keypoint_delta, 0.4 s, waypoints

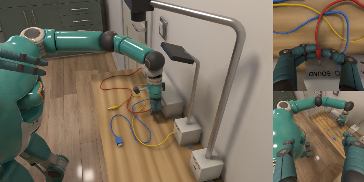R -298 285 494, 26 64 72, 94 -1 -33, 126, tips 0 -75 146, 12 74 147, -12 74 147. L 66 654 730, 2 100 0, -14 0 99, 9, tips 0 14 129, 12 -12 130, -12 -12 130. Base. Camera 680, -1 60 80, 100 1 0

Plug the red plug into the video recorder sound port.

R500501499500499500500499499 L510500502501500492499500508t500486491i500513493m500512493
